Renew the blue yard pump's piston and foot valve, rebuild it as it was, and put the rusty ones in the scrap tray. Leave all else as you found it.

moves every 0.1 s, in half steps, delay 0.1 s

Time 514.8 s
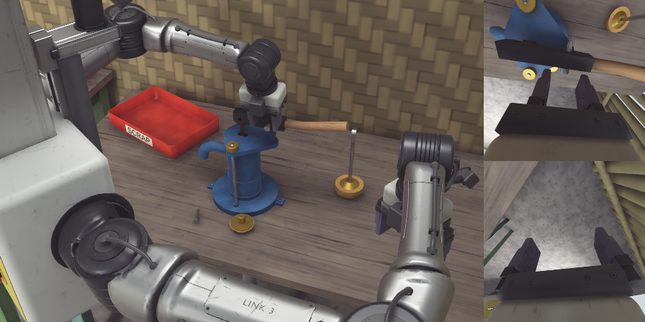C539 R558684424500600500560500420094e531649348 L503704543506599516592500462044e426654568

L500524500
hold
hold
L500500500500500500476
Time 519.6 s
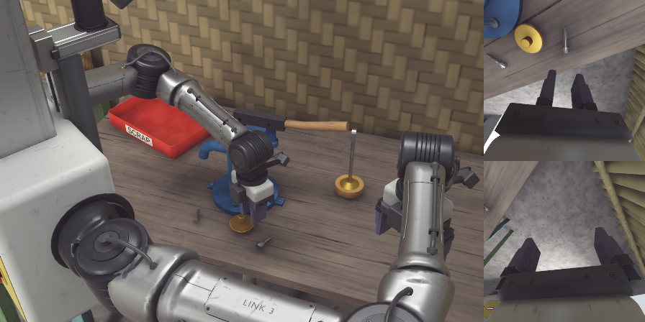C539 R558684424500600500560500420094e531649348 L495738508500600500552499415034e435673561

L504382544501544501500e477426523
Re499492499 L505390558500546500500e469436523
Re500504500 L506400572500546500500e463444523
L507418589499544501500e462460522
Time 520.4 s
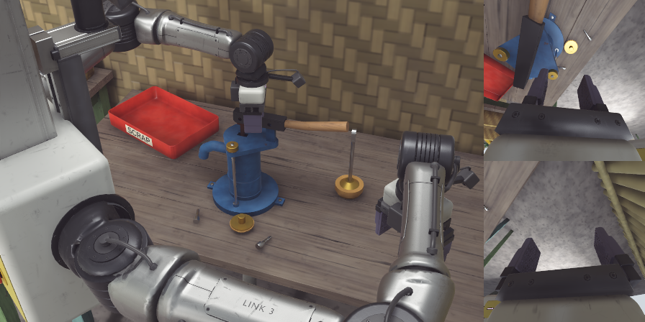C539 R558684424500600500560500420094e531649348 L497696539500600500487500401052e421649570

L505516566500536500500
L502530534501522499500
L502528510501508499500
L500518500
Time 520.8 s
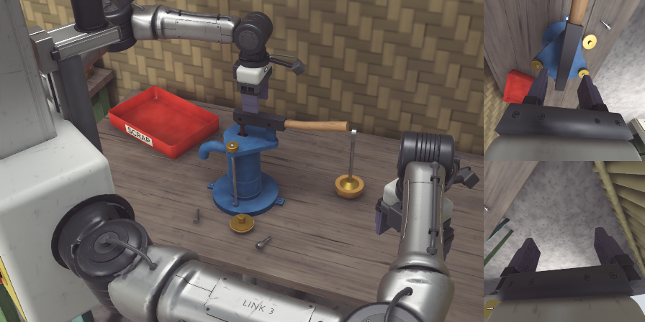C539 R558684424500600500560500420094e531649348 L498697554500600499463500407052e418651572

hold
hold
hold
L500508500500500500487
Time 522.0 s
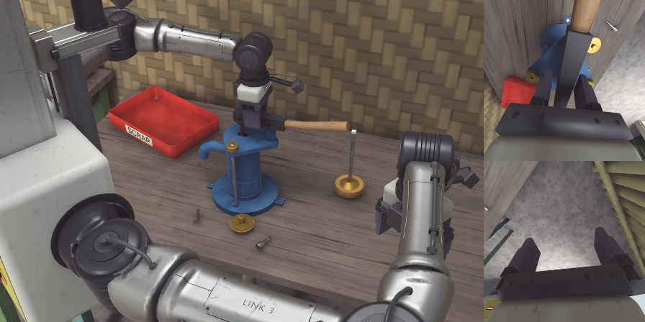C539 R558684424500600500561500420094e531649348 L498708554500600500462500407039e418656572

L500502500500500500473
hold
hold
hold
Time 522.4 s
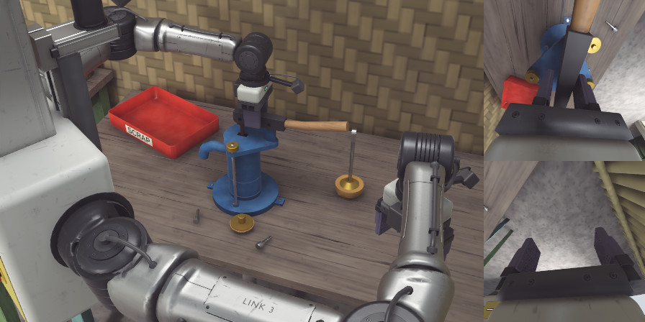C539 R558684424500600500561500420094e531648348 L498709554500600500462500407031e418656572

hold
hold
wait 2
L500488500
L499472501
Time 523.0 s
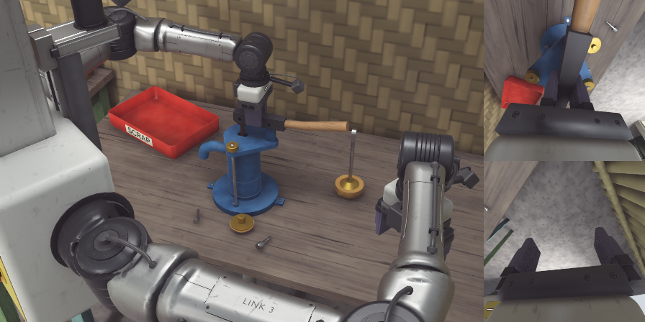C539 R558684424500600500560500420094e531648348 L498709554500600500462500407022e418656572

L499448504
L494434516500496500500
L473456548500488500500
L453492584500482500500e442498523
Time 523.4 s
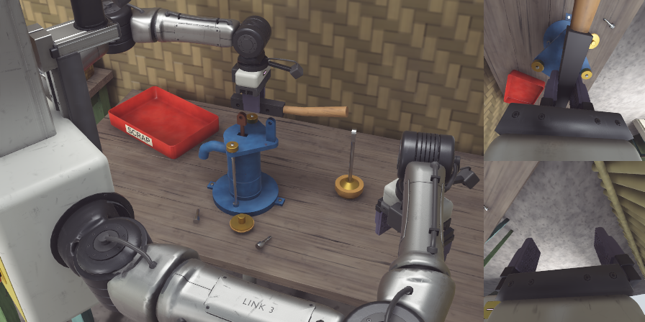C539 R558684424500600500560500420094e531648348 L496698557500600500464500407022e417652573

L441520600500478500500e429508525
L441532600500478500500e436514521
L446548594500478500500e444524517
L451562585501480499500e455526511
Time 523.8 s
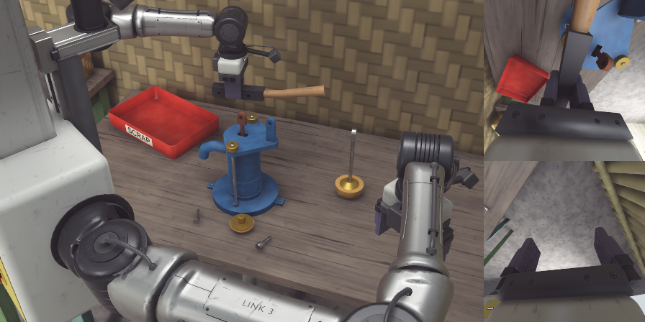C539 R558684424500600500560500420094e531649348 L484703578499600500480500402022e404653577

L459578573501484499500
L467594559500488500500
L474602544500490500500
L482610532501492499500
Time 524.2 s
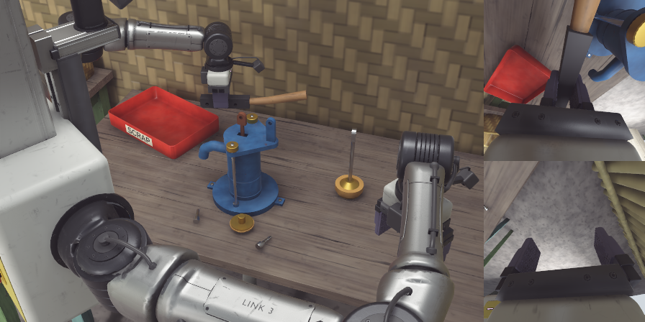C539 R558684424500600500560500420094e531649348 L475722593499600500492500400022e396661579

L487614523501494499500e508550494
L491614516e516550491
L496612510e520554486
L500610506500498497500e526556483
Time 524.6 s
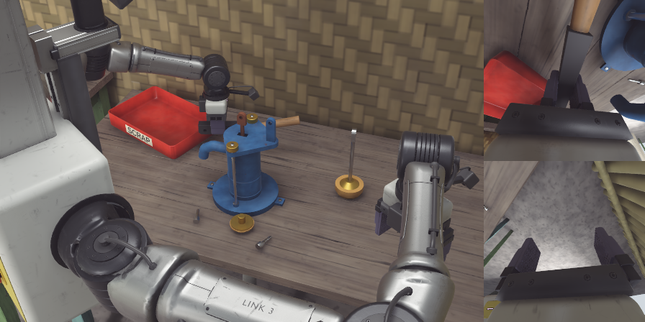C539 R558684424500600500560500420094e531649348 L471748598499600500496500400022e397672578

L501590501e525546484
L501568499
L503542500
L503524500
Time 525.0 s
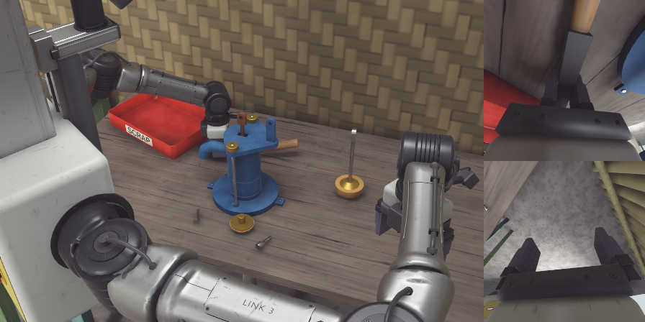C539 R558684424500600500560500420094e531649348 L471767598500600500497500400022e402683574

L503508500
L503500500500500500500
hold
hold
L500502500500500500516
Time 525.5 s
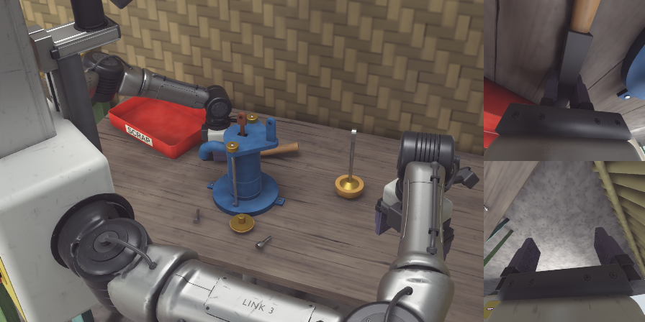C539 R558684424500600500560500420094e531649348 L472769598500600500497500400022e403685573

hold
hold
hold
hold
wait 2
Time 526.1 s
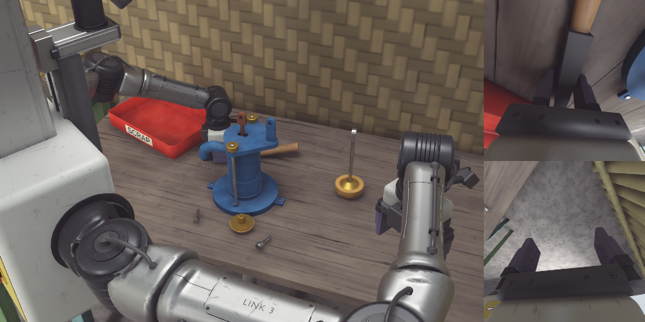C539 R558684424500600500560500420094e531649348 L472769598500600500497500400038e404685573

hold
L500486500
L500470500500504500500
L500446500500514500500
L500426500500530500521
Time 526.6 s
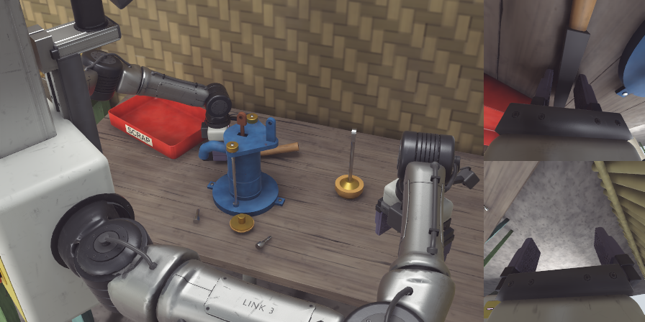C539 R558684424500600500560500420094e531649348 L472766598500600500495500400038e402683574

L500404503500556500500
L500390500499580501500e477440517
L500378500499592501500e478434515
L500374500500596500500e478438513
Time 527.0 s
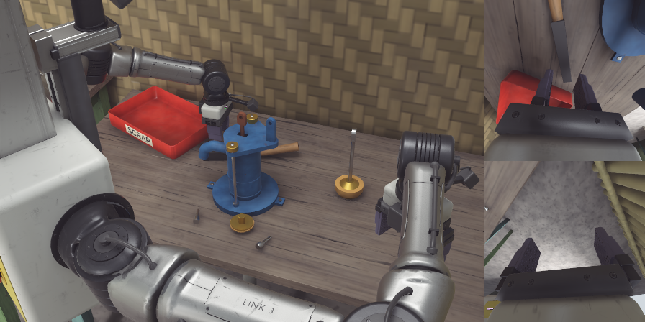C539 R558684424500600500560500420094e531649348 L472745598500600500456500410040e397673578

L500372500500600500500e484442509
L501376493499600501500e488448505
L507396468499600501500e492456503
L513418440499600499500e494462500
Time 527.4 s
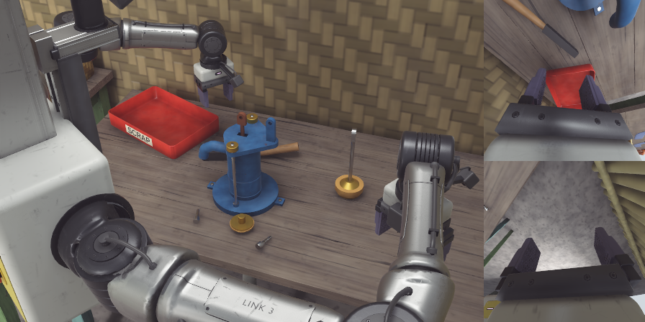C539 R558684424500600500560500420094e531649348 L472718598500600500407500464059e393660580

L519444410500600500500e504472498
L523460387500600500500
L525468378499598501500
L525468378499598501500
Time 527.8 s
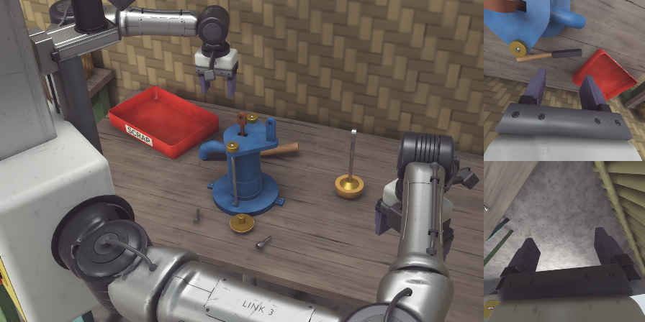C539 R558684424500600500560500420094e531649348 L475704579500600500408500539059e394653580

L524470380500598500500e541482491
L524474382499598499500e549484487
L521500401497598500500e546498487
L516534428499596501500e539518489
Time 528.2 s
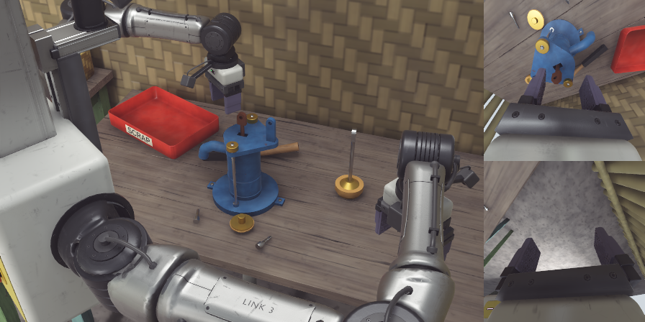C539 R558684424500600500561500420094e531648348 L481696553500600501459500591059e403650578

L508556461500580500500e525528493
L501566487500560500500
L499554501499534501500
L500534503499512499500
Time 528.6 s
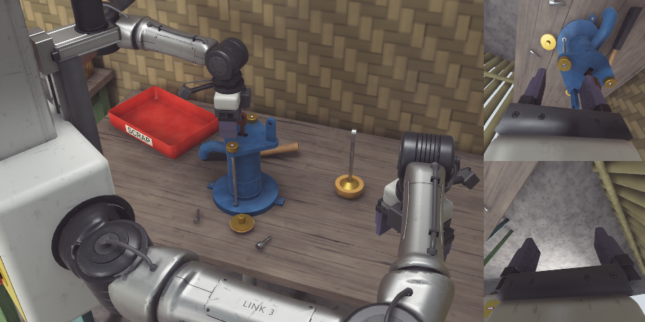C539 R558684424500600500560500420094e531649348 L483707543500600501519500598059e409655576

L500518500
L500506500500500500500
hold
hold
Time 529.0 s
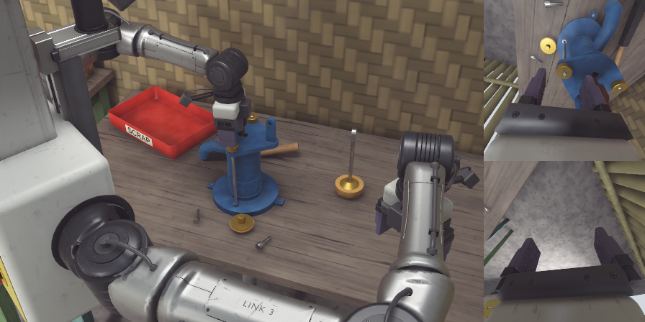C539 R558684424500600500560500420094e531649348 L483712543500600500525500597059e408658576

L500506500500500500487
L500516500
L500528500
L500532500
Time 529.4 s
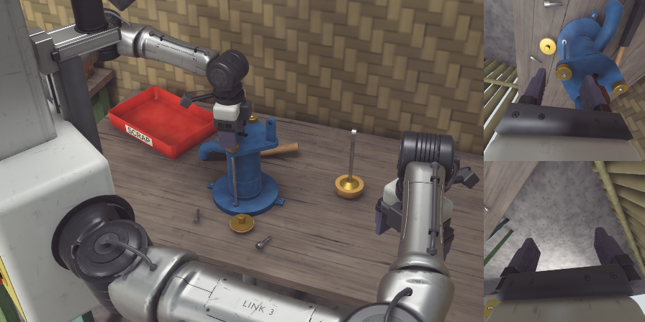C539 R558684424500600500560500420094e531649348 L483714543500600500525500597059e409659576

L500528500
L500520500
L500510500
hold
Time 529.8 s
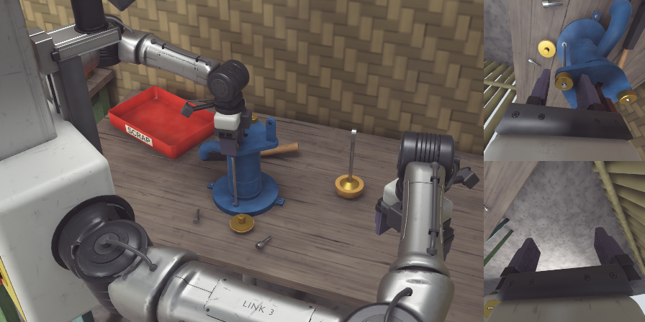C539 R558684424500600500560500420094e531649348 L483720543500600500525500597046e409662576

hold
L500500500500500500473
hold
hold
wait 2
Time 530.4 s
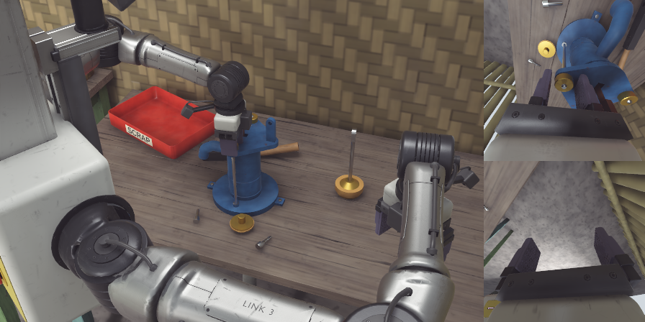C539 R558684424500600500560500420094e531649348 L483720543500600500525500597037e409662576

hold
hold
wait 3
L500498500500450500500
L500498500500402500500e500496500
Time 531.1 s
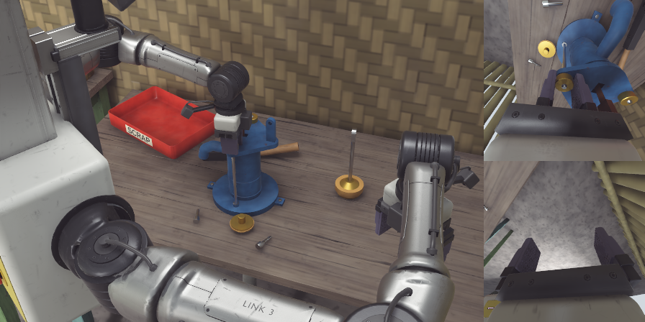C539 R558684424500600500560500420094e531649348 L483720543500600500525500597029e409662576

L500498500500384500500
L500498500500384500500
L500498500500384500500
L500498500500384500500
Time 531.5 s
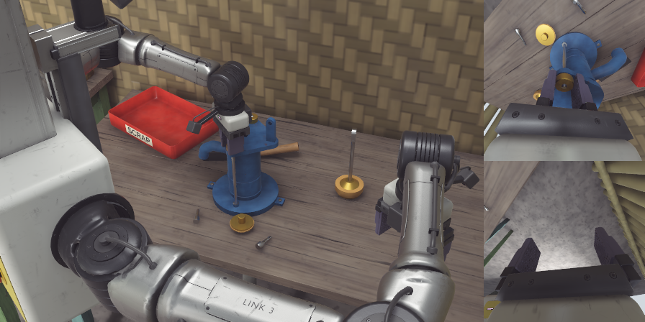C539 R558684424500600500561500420094e531649348 L483720543500600500447500585029e409663576

L500498500500384500500e500500500
L500498500500382500500
L500498500500384500500
L500498500500384500500
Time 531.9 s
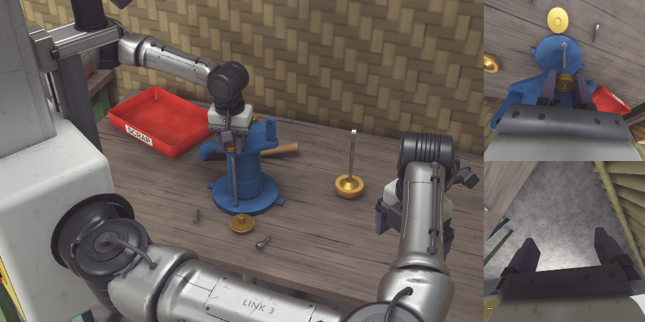C539 R558684424500600500560500420094e531649348 L483720543500600500401500512029e409664576

L500498500500384500500e500500500
L500498500500384500500
L500498500500382500500
L500498500500382500500
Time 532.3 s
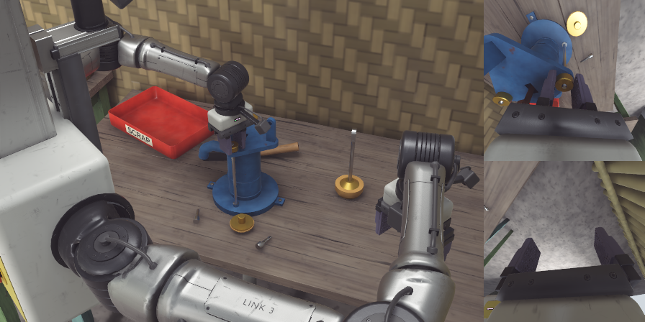C539 R558684424500600500560500420094e531649348 L483720543500600500427500432029e408665576

L500498500500384500500e500502500
L500498500500384500500
L500498500500384500500
L500498500500382500500e501506499
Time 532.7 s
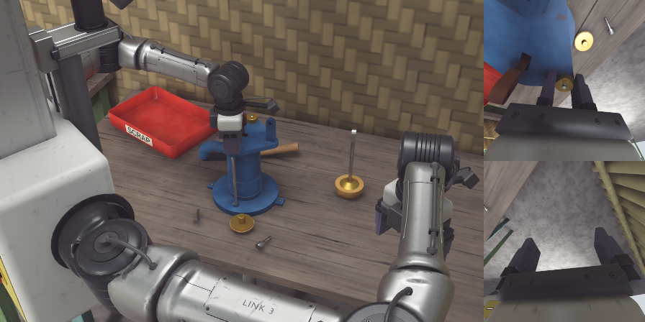C539 R558684424500600500560500420094e531649348 L483720543500600500507500400029e408667576

L500498500500382500500
L500498500500384500500
L500498500500384500500e500504500
L500498500500384500500
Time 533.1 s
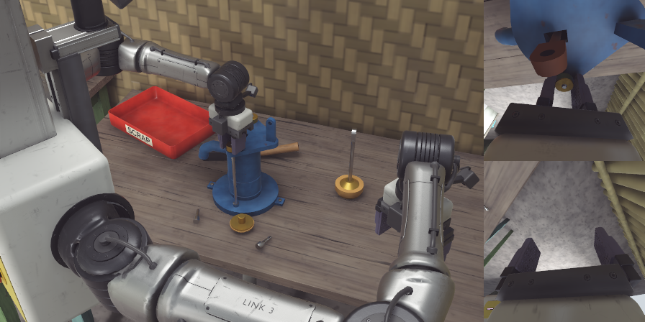C539 R558684424500600500561500420094e531649348 L483720543500600500582500443029e408669575

L500498500500384500500
L500498500500384500500e497504500
L500498500500382500500
L500498500500390500510
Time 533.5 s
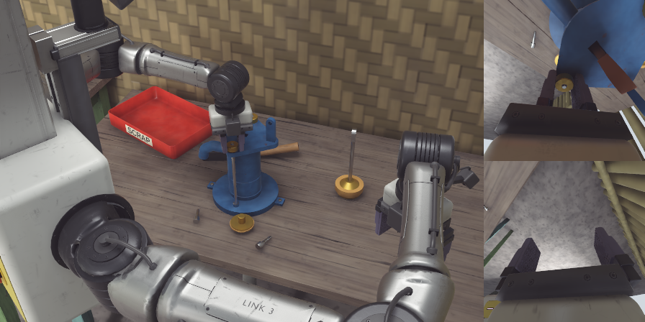C539 R558684424500600500560500420094e531649348 L483720543500600500596500527029e408670575

L500498500500432500508
hold
hold
L500500500500508500500
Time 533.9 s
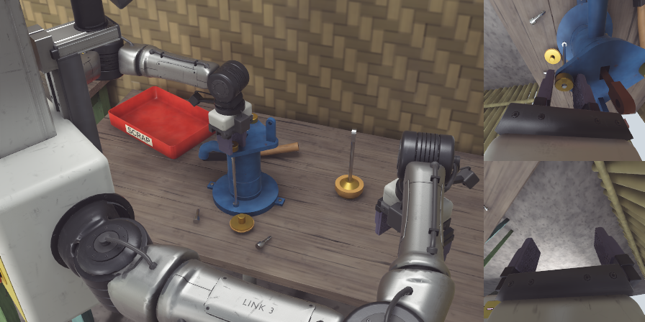C539 R558684424500600500561500420094e531649348 L483719543500600500570500572038e408672575

L500502500500548500500
L500502500500594500500e501488501
L500500500500614500500
L500500500500616500500
